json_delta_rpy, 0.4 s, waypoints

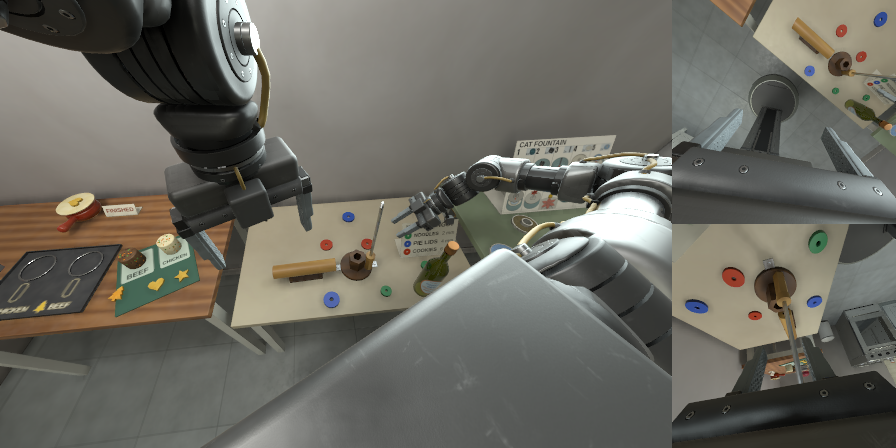R 409 -444 920, 28 64 -72, -91 40 1, 50. L 314 -45 1251, 0 0 -100, 0 -100 0, 110. Base. Camera 116 -40 1493, 55 -32 -77, -50 -86 0

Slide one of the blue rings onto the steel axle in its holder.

{"right": {"position": {"x": 5.4, "y": 21.1, "z": -53.7}, "rotation": {"roll": 4.9, "pitch": -2.7, "yaw": 8.6}}, "left": {"position": {"x": -0.1, "y": 1.0, "z": 0.2}}, "base": {"forward": -0.1, "left": 0.0, "turn_left": 0.0}}
